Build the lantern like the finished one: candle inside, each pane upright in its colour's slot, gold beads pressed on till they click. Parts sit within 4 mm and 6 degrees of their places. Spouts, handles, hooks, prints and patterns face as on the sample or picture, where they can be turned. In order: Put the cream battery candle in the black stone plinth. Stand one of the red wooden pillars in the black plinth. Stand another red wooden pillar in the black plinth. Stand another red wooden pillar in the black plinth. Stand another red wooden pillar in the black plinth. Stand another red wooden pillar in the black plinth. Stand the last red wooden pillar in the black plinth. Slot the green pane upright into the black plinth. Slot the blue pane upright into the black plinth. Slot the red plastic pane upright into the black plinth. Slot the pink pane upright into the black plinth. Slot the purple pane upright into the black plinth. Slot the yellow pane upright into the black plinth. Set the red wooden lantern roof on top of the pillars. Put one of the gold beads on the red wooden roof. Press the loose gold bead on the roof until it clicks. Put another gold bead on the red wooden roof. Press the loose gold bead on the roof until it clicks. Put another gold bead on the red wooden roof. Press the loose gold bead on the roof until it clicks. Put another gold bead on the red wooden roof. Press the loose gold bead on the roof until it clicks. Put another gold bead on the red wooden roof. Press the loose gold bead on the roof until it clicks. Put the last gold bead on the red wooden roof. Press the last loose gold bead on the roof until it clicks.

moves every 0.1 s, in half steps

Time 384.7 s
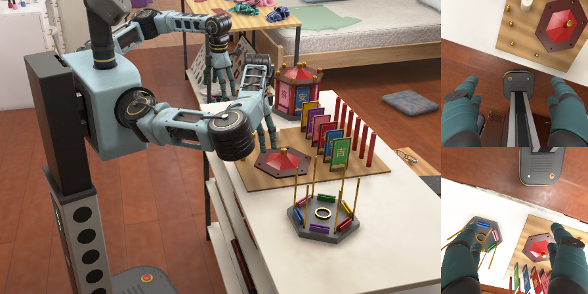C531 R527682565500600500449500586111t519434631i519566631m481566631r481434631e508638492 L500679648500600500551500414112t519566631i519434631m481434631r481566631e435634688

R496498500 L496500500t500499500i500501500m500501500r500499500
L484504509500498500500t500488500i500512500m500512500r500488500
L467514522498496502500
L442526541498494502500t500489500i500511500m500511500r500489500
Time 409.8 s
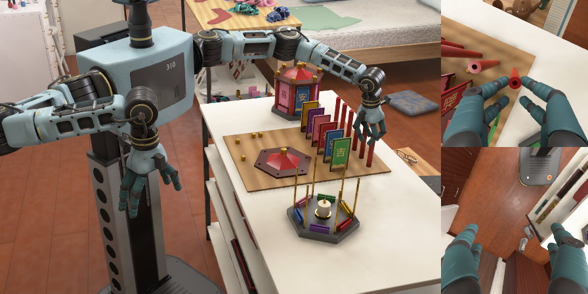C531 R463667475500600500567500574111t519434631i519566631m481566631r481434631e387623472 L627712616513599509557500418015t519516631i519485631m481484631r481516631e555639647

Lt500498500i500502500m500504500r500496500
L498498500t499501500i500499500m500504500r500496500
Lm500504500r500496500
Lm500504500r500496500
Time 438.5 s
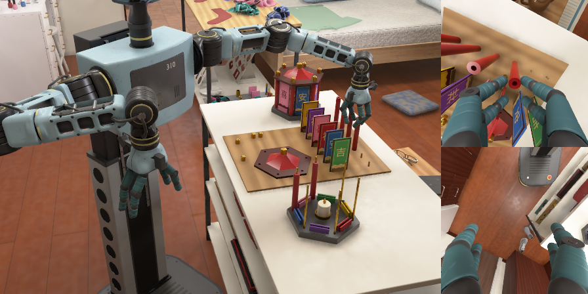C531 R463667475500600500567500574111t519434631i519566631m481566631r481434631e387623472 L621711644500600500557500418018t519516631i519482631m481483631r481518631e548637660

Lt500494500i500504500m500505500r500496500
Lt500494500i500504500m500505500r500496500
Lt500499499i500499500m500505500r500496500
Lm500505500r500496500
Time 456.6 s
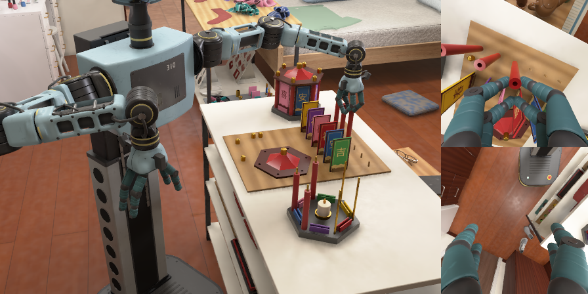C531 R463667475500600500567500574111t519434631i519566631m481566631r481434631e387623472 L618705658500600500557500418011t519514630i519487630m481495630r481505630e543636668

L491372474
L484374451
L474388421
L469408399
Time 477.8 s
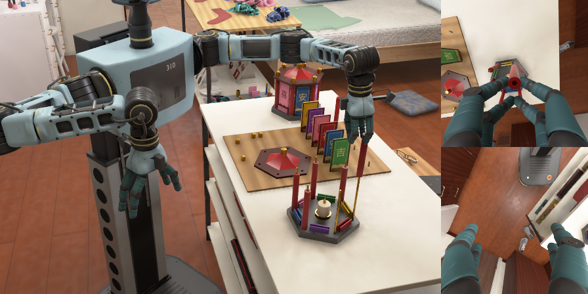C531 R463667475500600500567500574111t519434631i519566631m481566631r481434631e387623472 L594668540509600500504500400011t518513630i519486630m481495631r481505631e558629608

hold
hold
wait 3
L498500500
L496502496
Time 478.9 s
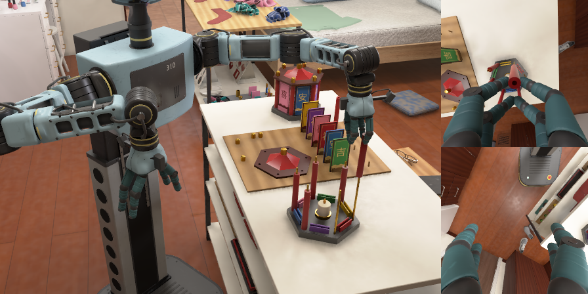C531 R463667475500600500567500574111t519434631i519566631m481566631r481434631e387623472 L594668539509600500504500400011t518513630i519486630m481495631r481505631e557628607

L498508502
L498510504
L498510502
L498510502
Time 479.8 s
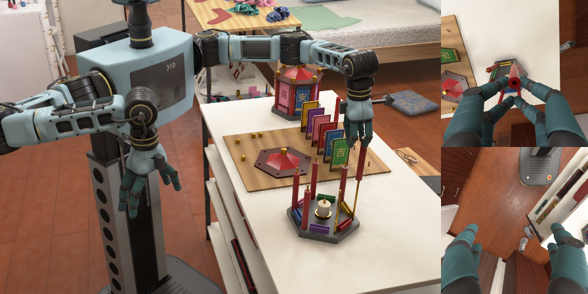C531 R463667475500600500567500574111t519434631i519566631m481566631r481434631e387623472 L594671539509600500504500400011t518513630i519486630m481495631r481505631e558630608

L500542504
L500572504
L498594502
L498612504
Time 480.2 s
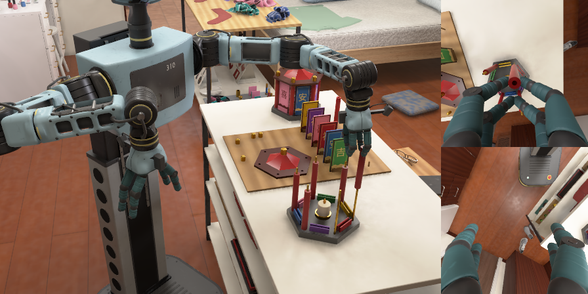C531 R463667475500600500567500574111t519434631i519566631m481566631r481434631e387623472 L594680539509600500504500400011t518513630i519486630m481495631r481505631e558633609

L498620504
L498616504
L498606504
L498584504
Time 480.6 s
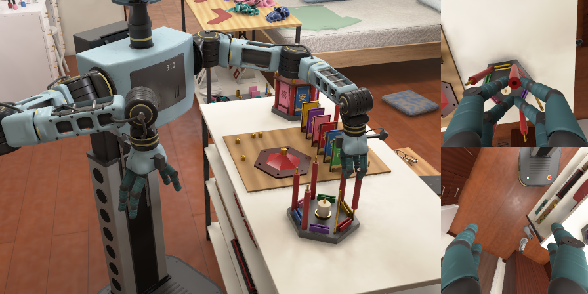C531 R463667475500600500567500574111t519434631i519566631m481566631r481434631e387623472 L594698539509600500505500400011t518513630i519486630m481495631r481505631e558641609

L498562504
L498540502
L498526502
hold
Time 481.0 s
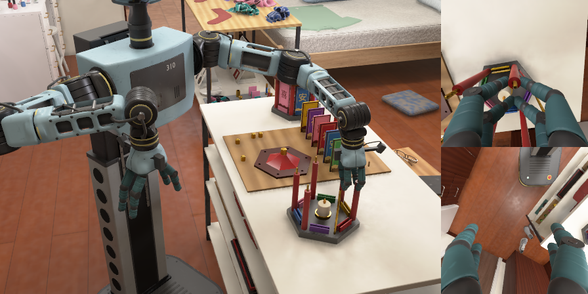C531 R463667475500600500567500574111t519434631i519566631m481566631r481434631e387623472 L594706539509600500505500400011t518513630i519486630m481495631r481505631e557644609

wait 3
Lt500489496i500517493m500517491r500483491
Lt500496499i500506498m500506497r500494497
Lt500501500i500499500m500499500r500501500
Lt500503500i500497500m500497500r500503500
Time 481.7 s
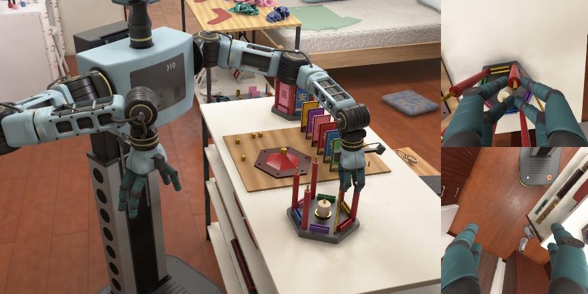C531 R463667475500600500567500574111t519434631i519566631m481566631r481434631e387623472 L594708539509600500504500400013t518514631i519485631m481494631r481506631e557645609

Lt500505500i500495500m500495500r500505500
Lt500510500i500490500m500486500r500514500
Lt500508500i500492500r500514500
Lt500503500i500497500m500489500
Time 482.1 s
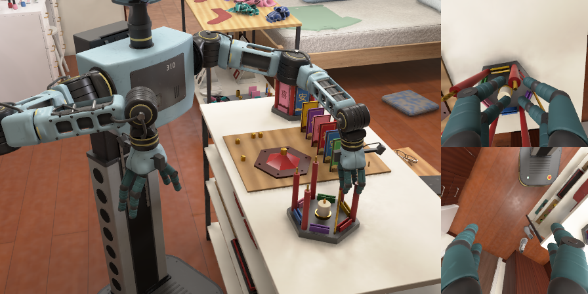C531 R463667475500600500567500574111t519434631i519566631m481566631r481434631e387623472 L594708539509600500504500400029t518523631i519477631m481484631r481516631e557645609

hold
hold
hold
hold
L498494502
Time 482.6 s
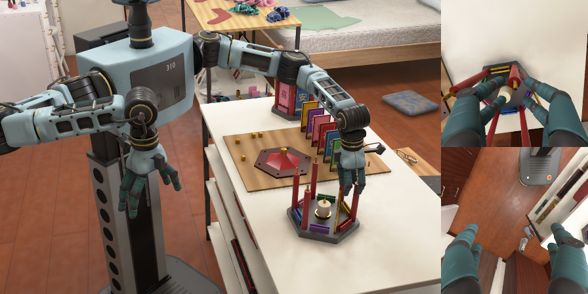C531 R463667475500600500567500574111t519434631i519566631m481566631r481434631e387623472 L594708539509600500504500400028t518522631i519478631m481478631r481522631e557645609

L498474502
L500448504500502500500
L501416518
L504394540500504500500
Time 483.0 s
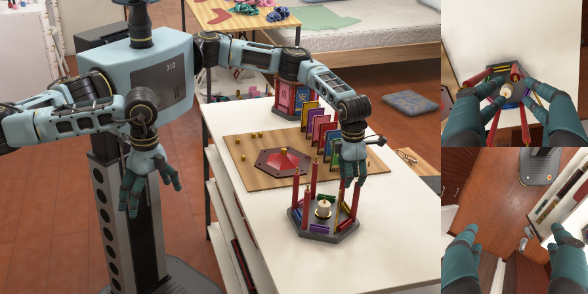C531 R463667475500600500567500574111t519434631i519566631m481566631r481434631e387623472 L594701539509600500504500400028t518522631i519478631m481478631r481522631e558642610

L507396574500504498500
L511410604500506498500
L514434627502506498500
L517456643502506500500
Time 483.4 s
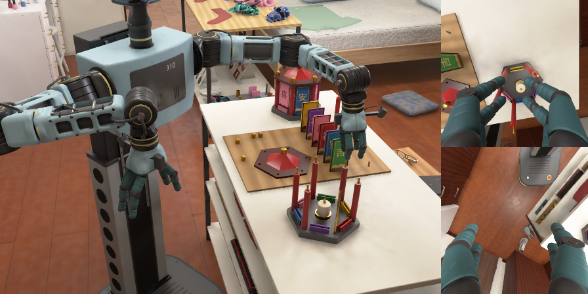C531 R463667475500600500567500574111t519434631i519566631m481566631r481434631e387623472 L596686555511599500500499400028t518522631i519478631m481478631r481522631e559637624

L517472649502506500500
L515484651502506500500
L515490653502506500500
L515494653502506500500
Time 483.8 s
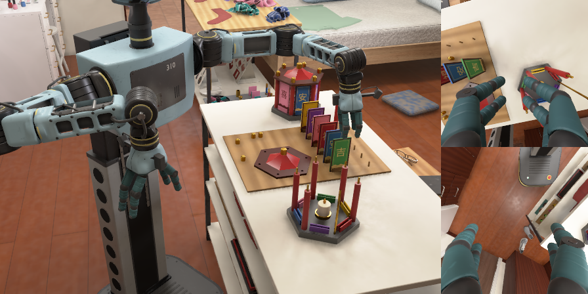C531 R463667475500600500567500574111t519434631i519566631m481566631r481434631e387623472 L599683579511599499497500400028t518522631i519478631m481478631r481522631e556636644

L515496653500506500500
L515498653500506498500
L515500651500506498500
L515504651502506498500
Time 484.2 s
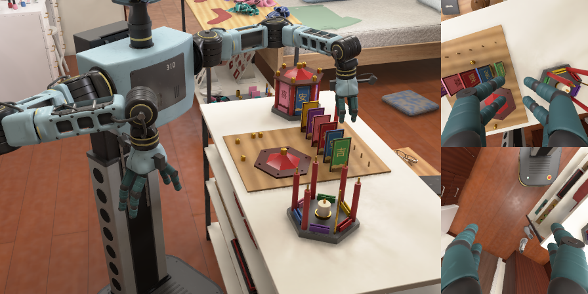C531 R463667475500600500567500574111t519434631i519566631m481566631r481434631e387623472 L601683603512599498494499400028t518522631i519478631m481478631r481522631e548635661

L515506649502506498500
L515508651502506498500
L515512649502506498500
L515514649502506498500e444496553
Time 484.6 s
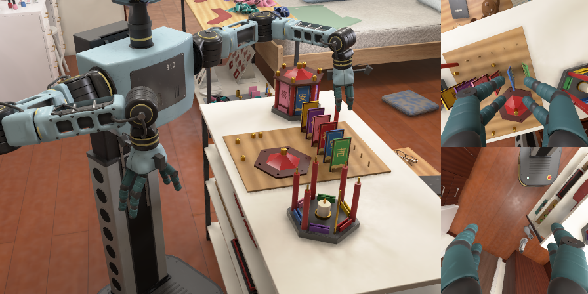C531 R463667475500600500567500574111t519434631i519566631m481566631r481434631e387623472 L604684627513599498490500400028t518522631i519478631m481478631r481522631e537633673

L515518649500506498500e448498544
L515522649500506498500e452498536
L515526647500506498500e459500530
L515530647502506498500
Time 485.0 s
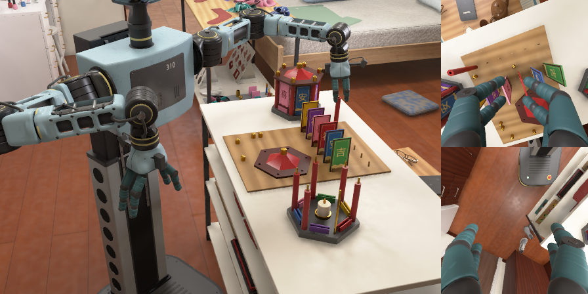C531 R463667475500600500567500574111t519434631i519566631m481566631r481434631e387623472 L607688650514599497487499401028t518522631i519478631m481478631r481522631e529633680

L515530645502506498500
L515532647502506498500
L515534643500506496500
L513536640
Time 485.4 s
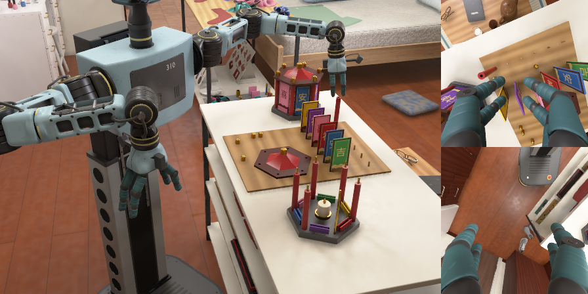C531 R463667475500600500567500574111t519434631i519566631m481566631r481434631e387623472 L610694673514599497483499401028t518522631i519478631m481478631r481522631e526633682

L512538622
L509536600502502498500
L507532568
L502526540
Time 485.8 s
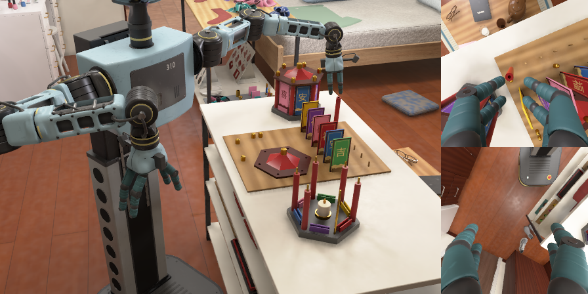C531 R463667475500600500567500574111t519434631i519566631m481566631r481434631e387623472 L612700688515599496482499402028t518522631i519478631m481478631r481522631e528634680

L501518518
L498512506
hold
hold
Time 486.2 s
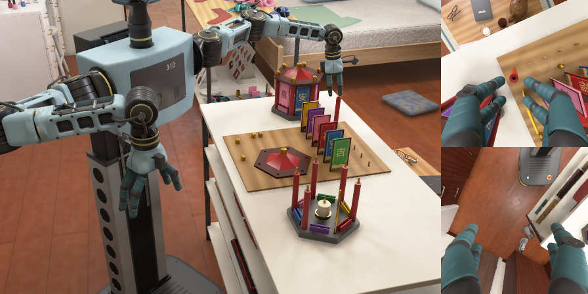C531 R463667475500600500567500574111t519434631i519566631m481566631r481434631e387623472 L612702690515599497482500402028t518522631i519478631m481478631r481522631e529634680

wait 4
L496498498
L496496496
hold
hold
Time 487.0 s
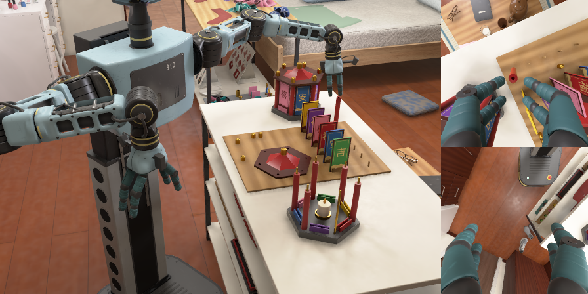C531 R463667475500600500567500574111t519434631i519566631m481566631r481434631e387623472 L612702689515599497482500402028t518522631i519478631m481478631r481522631e529634680

hold
L494520504
L492538506
L492548506
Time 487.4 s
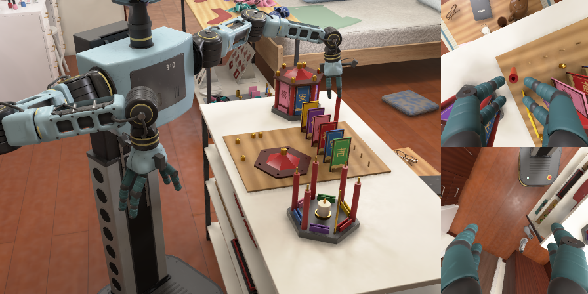C531 R463667475500600500567500574111t519434631i519566631m481566631r481434631e387623472 L611706690515599497482500402028t518522631i519478631m481478631r481522631e529634680

L494546504
L496534502
L496522500
hold
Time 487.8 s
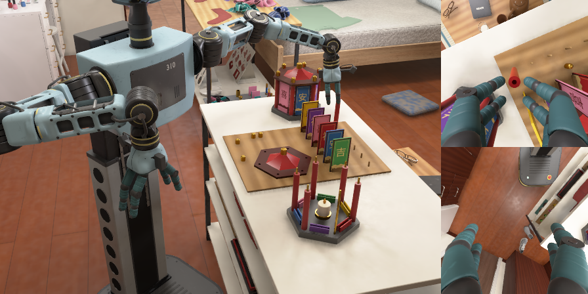C531 R463667475500600500567500574111t519434631i519566631m481566631r481434631e387623472 L611711690515599497482500402028t518522631i519478631m481478631r481522631e530635679

hold
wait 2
L498500500t500496500i500504500m500505500r500495500
hold
Lt500496500m500505500
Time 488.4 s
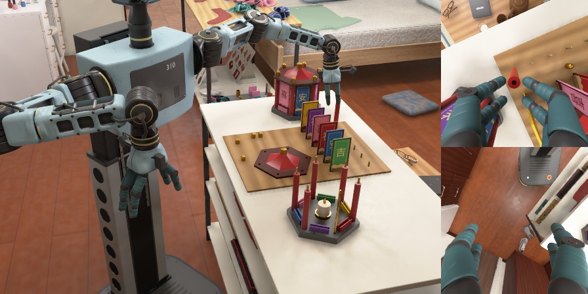C531 R463667475500600500567500574111t519434631i519566631m481566631r481434631e387623472 L611712690515599497482500402023t518519631i519480631m481481631r481519631e530635679

L496500500t500496500i500504500m500505500r500495500
Lt500496500i500504500m500505500r500495500
Lt500496500m500505500
L498498500t500496500i500504500m500505500r500495500
